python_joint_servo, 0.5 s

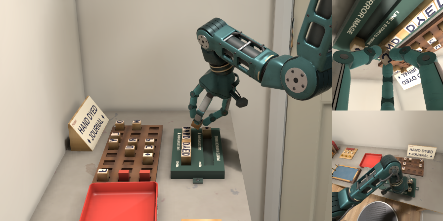R joints 67 8 100 -21 -108 -58, 227 -364 91, 34 -27 -90, 91 -15 39, 19, tips 0 -20 153, 11 6 150, -19 11 152. Torso joints 780. Camera 713 736 601, -31 -87 -37, -94 35 -3
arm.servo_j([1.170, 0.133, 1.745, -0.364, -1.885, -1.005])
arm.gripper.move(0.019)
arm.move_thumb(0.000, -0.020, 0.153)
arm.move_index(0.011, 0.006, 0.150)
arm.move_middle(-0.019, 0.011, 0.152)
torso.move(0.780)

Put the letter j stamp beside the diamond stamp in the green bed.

arm.servo_j([1.229, 0.487, 1.145, -0.462, -1.944, -1.527])
arm.gripper.move(0.005)
arm.move_thumb(0.000, -0.014, 0.150)
arm.move_index(0.011, 0.007, 0.149)
arm.move_middle(-0.012, 0.005, 0.149)
